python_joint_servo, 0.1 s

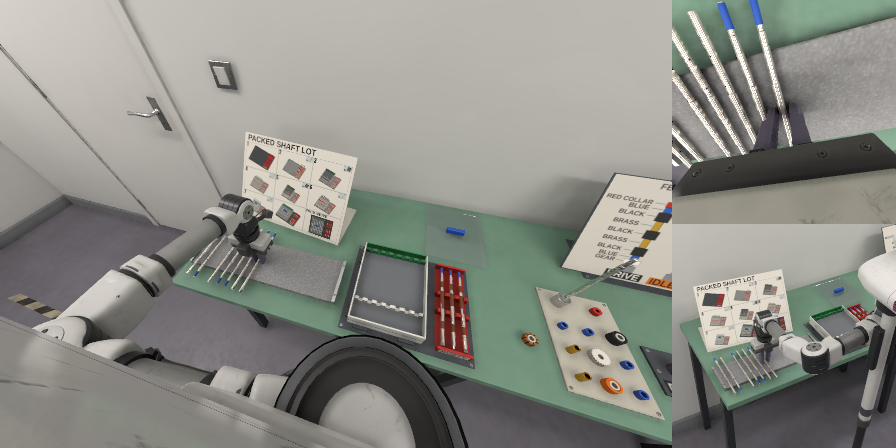R joints -102 89 102 106 94 79 -4, 554 368 828, -1 1 -100, 0 -100 -1, 17. Torso joints 653. Base. Head 16 49. Camera 245 22 1442, 64 18 -75, 28 -96 0
arm.servo_j([-1.774, 1.561, 1.774, 1.846, 1.642, 1.387, -0.076])
arm.gripper.move(0.017)
torso.move(0.653)
base.move(0.000, 0.000, 0.000)
head.move(0.281, 0.849)

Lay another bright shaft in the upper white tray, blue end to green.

arm.gripper.move(0.000)
